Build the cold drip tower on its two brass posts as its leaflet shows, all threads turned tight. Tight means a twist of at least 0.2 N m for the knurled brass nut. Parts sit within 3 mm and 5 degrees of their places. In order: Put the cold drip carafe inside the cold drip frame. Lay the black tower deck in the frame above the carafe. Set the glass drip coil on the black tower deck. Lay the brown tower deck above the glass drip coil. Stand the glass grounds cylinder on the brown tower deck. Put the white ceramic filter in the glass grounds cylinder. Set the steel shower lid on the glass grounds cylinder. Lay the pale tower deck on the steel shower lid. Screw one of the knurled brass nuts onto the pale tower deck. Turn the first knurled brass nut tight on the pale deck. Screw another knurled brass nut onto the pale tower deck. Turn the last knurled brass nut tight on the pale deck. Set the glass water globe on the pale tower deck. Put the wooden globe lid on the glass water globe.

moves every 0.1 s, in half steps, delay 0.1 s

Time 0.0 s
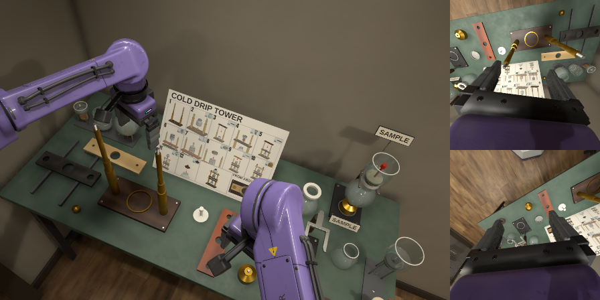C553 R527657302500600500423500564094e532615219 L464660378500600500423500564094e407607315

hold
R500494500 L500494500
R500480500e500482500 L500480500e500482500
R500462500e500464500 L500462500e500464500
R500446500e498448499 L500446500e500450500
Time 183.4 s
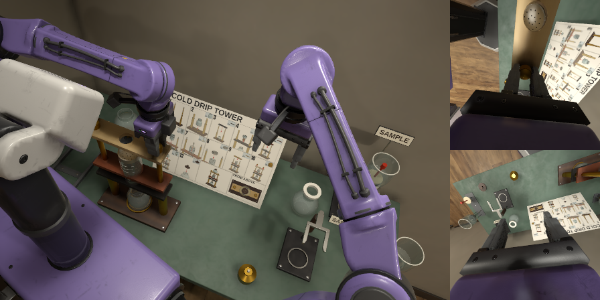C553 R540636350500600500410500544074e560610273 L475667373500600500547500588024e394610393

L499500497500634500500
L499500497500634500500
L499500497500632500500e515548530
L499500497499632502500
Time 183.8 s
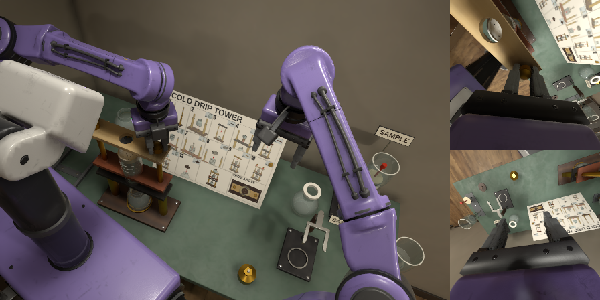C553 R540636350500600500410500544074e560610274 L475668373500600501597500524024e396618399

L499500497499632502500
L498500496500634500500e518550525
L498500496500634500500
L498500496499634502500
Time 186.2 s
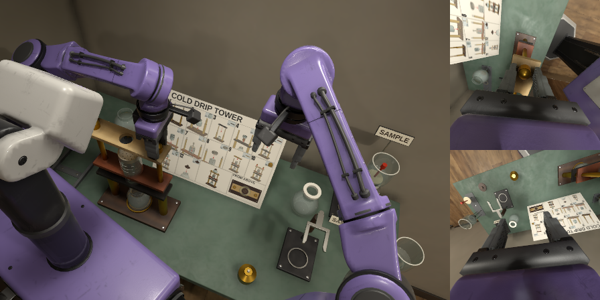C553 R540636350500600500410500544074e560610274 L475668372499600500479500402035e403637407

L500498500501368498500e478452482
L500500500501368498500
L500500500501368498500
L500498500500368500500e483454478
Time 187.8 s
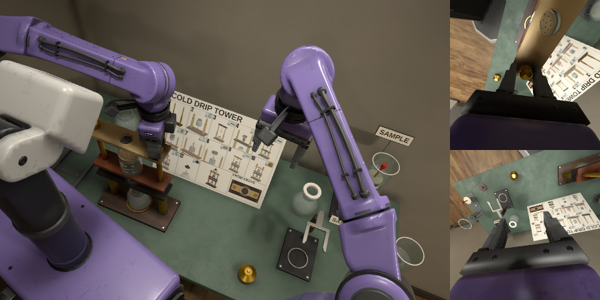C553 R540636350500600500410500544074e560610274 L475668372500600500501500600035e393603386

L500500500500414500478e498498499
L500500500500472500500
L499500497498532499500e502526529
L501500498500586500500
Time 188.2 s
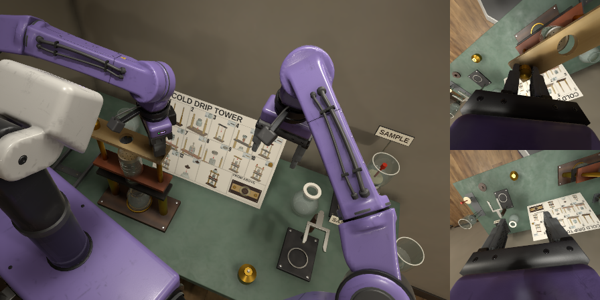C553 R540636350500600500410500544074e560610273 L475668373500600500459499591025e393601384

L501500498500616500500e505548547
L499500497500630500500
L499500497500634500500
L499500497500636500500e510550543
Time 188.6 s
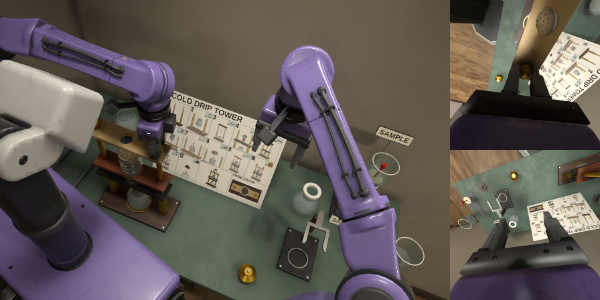C553 R540636350500600500410500544074e560610273 L475668373500600501527499596025e394608391

L499500497499636502500
L499500497499636502500
L499500497499634502500e516550532
L499500497498634499500
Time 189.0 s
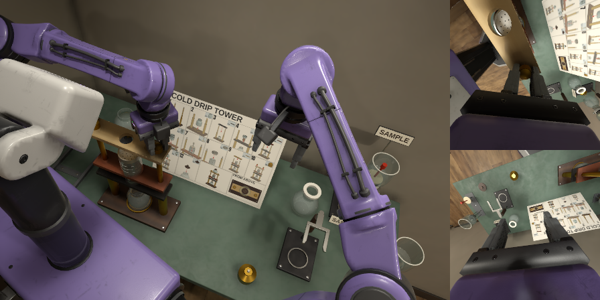C553 R540636350500600500410500544074e560610273 L475668373500600501590500544025e396616398

L499500497497634501500
L499500497500636500500e517550526
L499500497500634500500
L499500497500634500500
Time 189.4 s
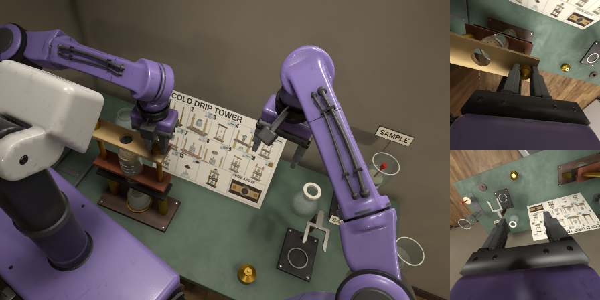C553 R540636350500600500410500544074e560610273 L476668373500600501593500463025e398625403

L499502497500634500500e521550519
L498502496499634502500
L498502496499634502500e525554517
L498502496499634502500
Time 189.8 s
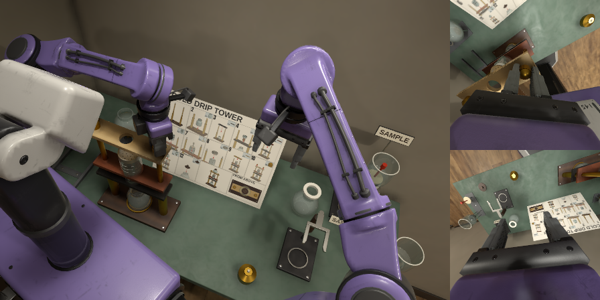C553 R540636350500600500410500544074e560610273 L476668373500600501535501406025e402633406

L498502496500634500500
L498502499498632499500
L498502499498630499500e513532505
L498502499499614502500
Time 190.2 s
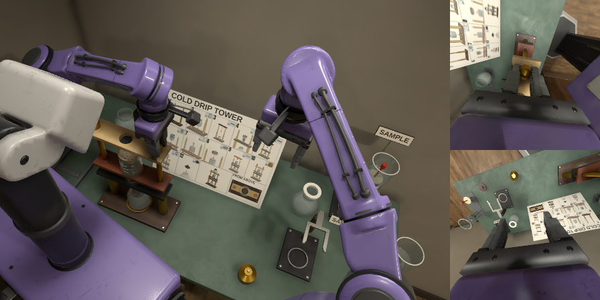C553 R540636350500600500410500544074e560610273 L476668373500600501454501411025e406642409

L498502499499592502500
L498500499499558502500
hold
hold
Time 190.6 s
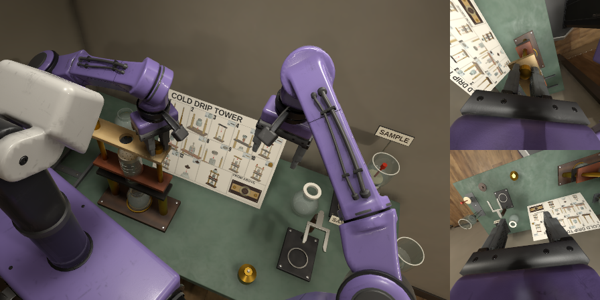C553 R540636350500600500410500544074e560610273 L476668373500600501416500446025e408646409

hold
L498500499500472500511
L498500499500440500500
L498500499500406500500
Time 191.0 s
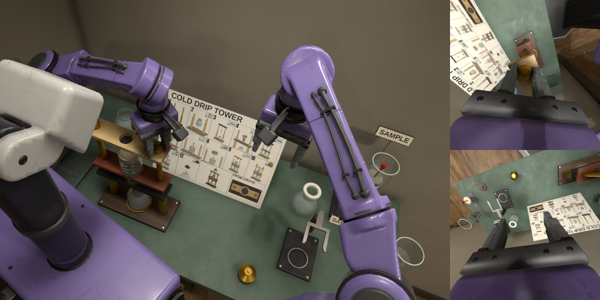C553 R540636350500600500410500544074e560610273 L475668373500600501420500440036e408646409

L500500500500384500500
L500500500498372499500e477454489
L500500500501368498500
L500498500501368498500
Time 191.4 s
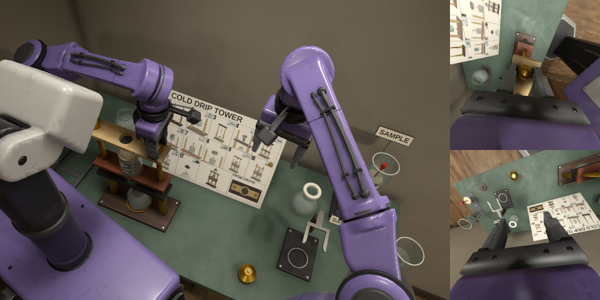C553 R540636350500600500410500544074e560610274 L475668372500600500480500402036e404638408

L500498500500368500500e480450483
L500498500498368499500
L500500500500368500500
L500500500500368500500e483454478
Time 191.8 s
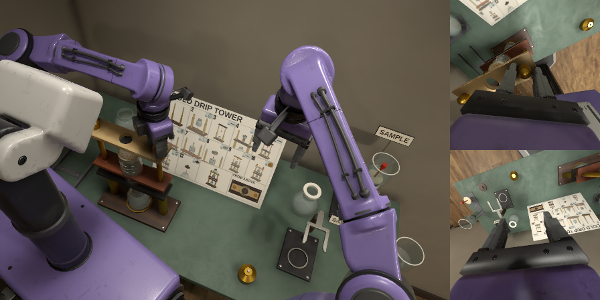C553 R540636350500600500410500544074e560610273 L475668372500600500559500419036e400629405

L500500500500368500500
L500498500501368498500e485458475
L500498500500368500500
L499498497500368500500
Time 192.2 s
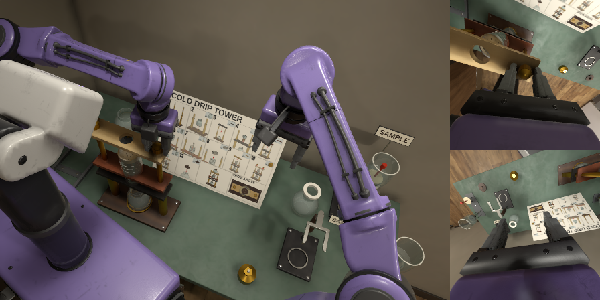C553 R540636350500600500410500544074e560610273 L476668373500600500599500489036e397620400

L500500500500368500500e489454468
L500500500502368501500
L500500500500368500500e492456465
L500498500500366500500
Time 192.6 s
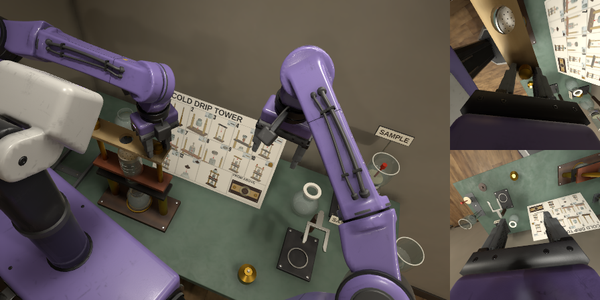C553 R540636350500600500410500544074e560610274 L475668373500600500575500566036e394612394

L500498500500366500500e493456457
L500498500500368500500
L500500500500372500500e496464460
L500500500500386500500e497474473
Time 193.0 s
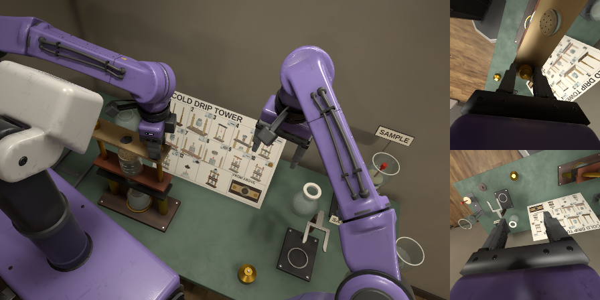C553 R540636350500600500410500544074e560610274 L476668373500600500501500600036e393603386

L498500499500412500478e499490490
L500500500500472500500
L500500500500532500500
L501500498500586500500e502536540
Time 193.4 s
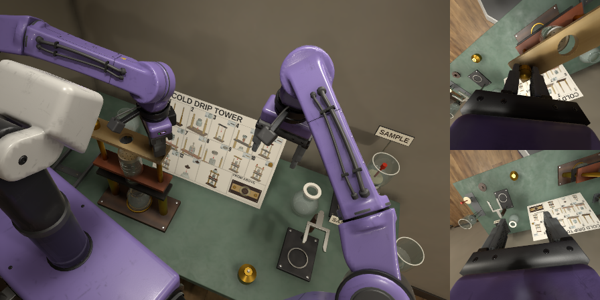C553 R540636350500600500410500544074e560610274 L475668373500600500459500591025e393600383

L501500498500616500500
L501500498500630500500
L501500498500634500500e508552546
L501500498500634500500
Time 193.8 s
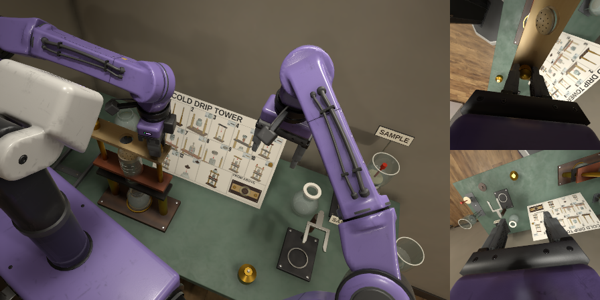C553 R540636350500600500410500544074e560610273 L475668373500600501527499596025e394607390

L499500497498634499500
L499500497497634501500e511550537
L499500497499634502500
L499500497499634502500
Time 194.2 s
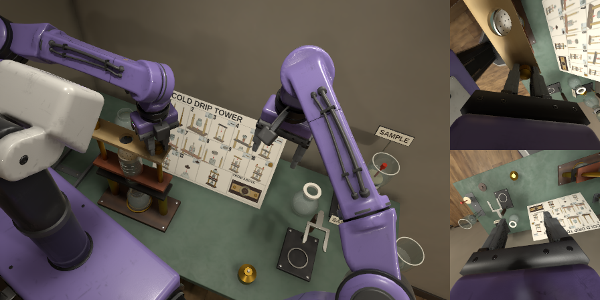C553 R540636350500600500410500544074e560610273 L475668373500600500590500544025e395616397

L499500497500634500500e516550528
L499500497500634500500
L499500497500634500500
L499500497499634502500e519548523
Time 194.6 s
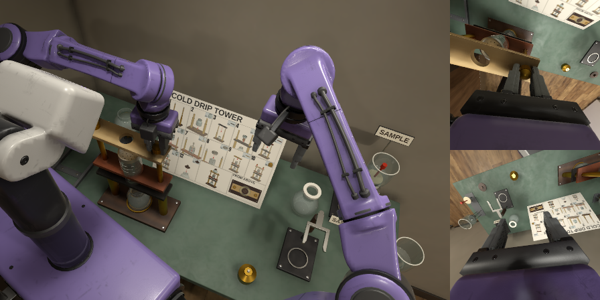C553 R540636350500600500410500544074e560610273 L476668373500600501593500463025e398624402

L499500497499632502500
L499500497499632502500e523554520
L499500497500632500500
L499500497500634500500
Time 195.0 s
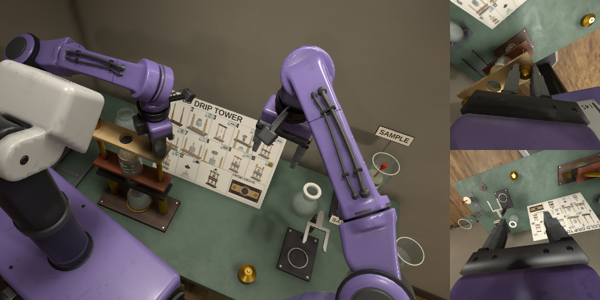C553 R540636350500600500410500544074e560610274 L476668373500600501535501406025e401633406

L499500497499634502500e524552514
L499500497499632502500
L499500497499628502500e521540508
L499500497498614499500
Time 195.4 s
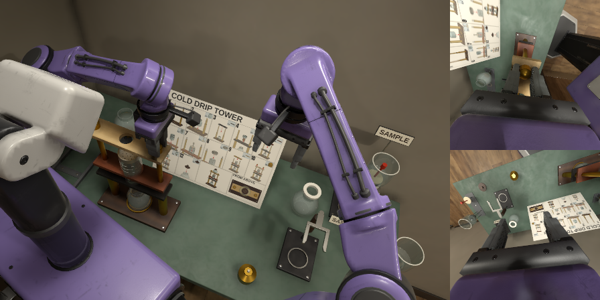C553 R540636350500600500410500544074e560610273 L476668373499600501454500411025e406642409

L498500499498592499500
L498500499498556499500
L498500499500526500500
hold
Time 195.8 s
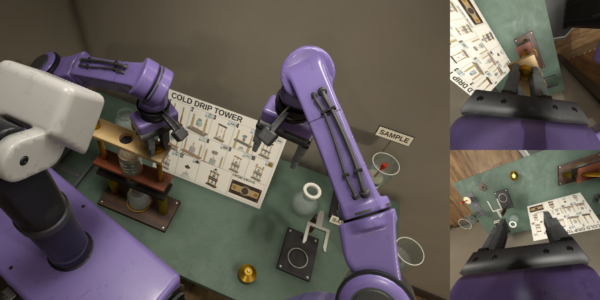C553 R540636350500600500410500544074e560610274 L476668373500600500416500446025e408647409

hold
hold
L498500499500472500511
L499500497500440500500
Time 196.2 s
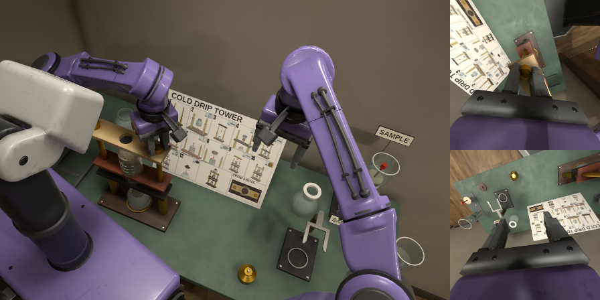C553 R540636350500600500410500544074e560610274 L476668373500600500415500447025e408647409

L500500500500406500500
L500500500500384500500
L500500500500372500500e476452490
L500498500500368500500
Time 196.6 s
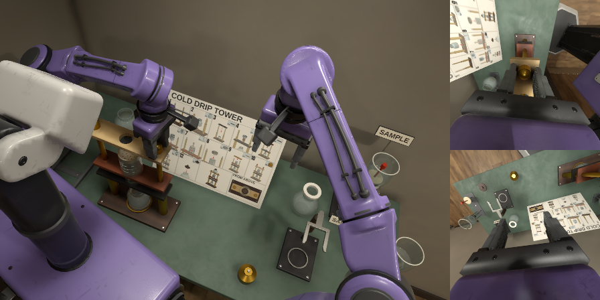C553 R540636350500600500410500544074e560610274 L475668372499600500460500408036e405641408

L500498500500368500500
L500498500501368498500e477450484
L500500500501368498500
L500500500501368498500e482458483
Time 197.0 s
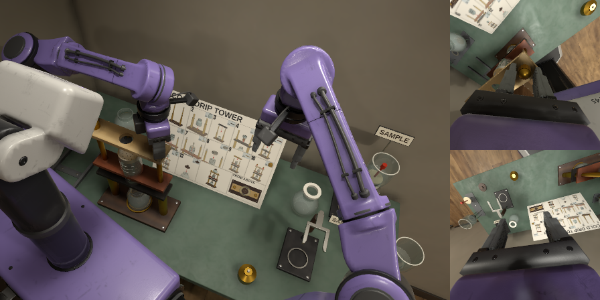C553 R540636350500600500410500544074e560610274 L475668372500600500541500409036e401632406

L500500500500368500500
L500498500500368500500
L500498500500368500500e485454475
L500498500500368500500
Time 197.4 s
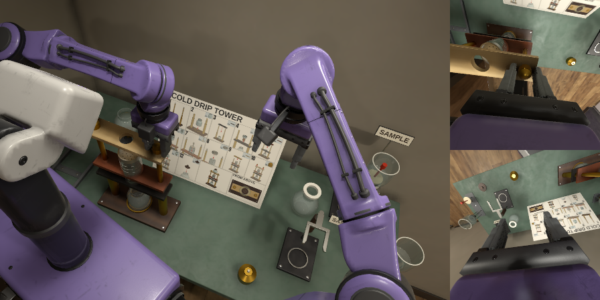C553 R540636350500600500410500544074e560610274 L476668373500600500595500469036e398624402

L500500500500368500500
L500500500500366500500e488454470
L500500500500366500500
L498498499500368500500e490456466
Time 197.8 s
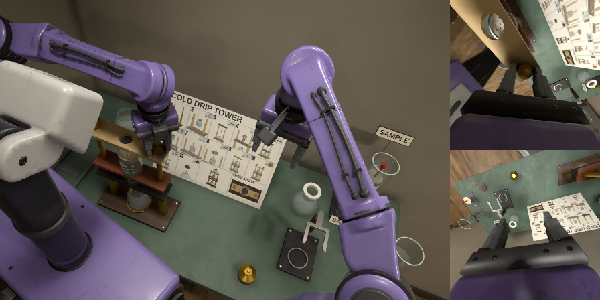C553 R540636350500600500410500544074e560610274 L476668373500600500587500550036e395615397

L500498500502368501500
L501498498500368500500e494454459
L500500500500368500500
L500500500500370500500e495456453
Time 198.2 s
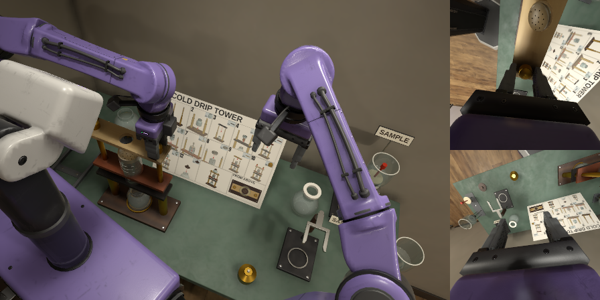C553 R540636350500600500410500544074e560610274 L476668372500600500521500598036e394606390

L500500500500386500500e497468466
L500498500500414500478e498486483
L500500500500472500500
L500500500500532500500e500520523
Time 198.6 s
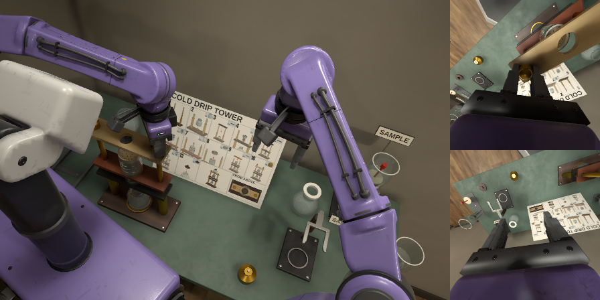C553 R540636350500600500410500544074e560610274 L475668373500600500457500590025e393600383

L499500497500586500500
L499500497500616500500
L499500497500630500500e505550547
L499500497500634500500
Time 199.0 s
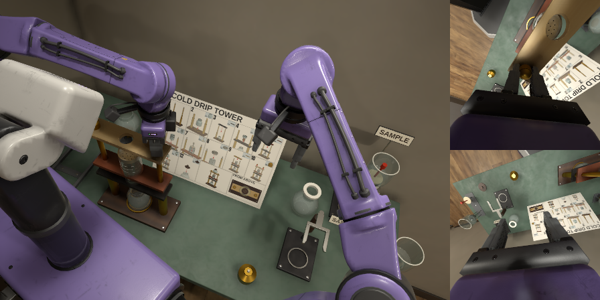C553 R540636350500600500410500544074e560610273 L476668373500600500507500600024e394605388

L499500497500634500500
L499500497500634500500e512550539
L499500497500634500500
L499500497500634500500
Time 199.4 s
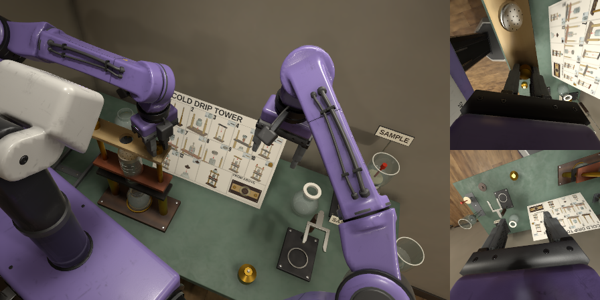C553 R540636350500600500410500544074e560610274 L476668373500600501579500562024e395614396

L499500497499634502500e514550531
L499500497499634502500
L499500497499634502500
L499500497497632501500e518550525
